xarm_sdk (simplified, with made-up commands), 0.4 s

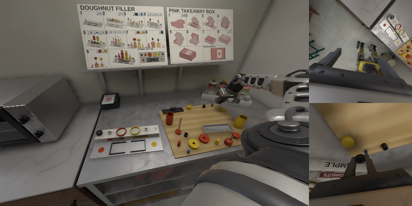R 298 -769 73, 32 -20 -93, 53 85 0, 27. L 330 200 468, 0 0 -100, 0 -100 0, 110. Base. Head -38 36. Camera 109 -53 485, 64 -49 -59, -61 -79 0
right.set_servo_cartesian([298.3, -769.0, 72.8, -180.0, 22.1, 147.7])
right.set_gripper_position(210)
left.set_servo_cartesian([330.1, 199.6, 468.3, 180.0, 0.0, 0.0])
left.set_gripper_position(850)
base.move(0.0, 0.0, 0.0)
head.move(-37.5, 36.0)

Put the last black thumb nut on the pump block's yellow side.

right.set_servo_cartesian([309.9, -718.6, 96.7, -179.7, 22.1, 165.6])
right.set_gripper_position(11)
left.set_servo_cartesian([330.1, 199.7, 468.3, 180.0, 0.0, 0.0])
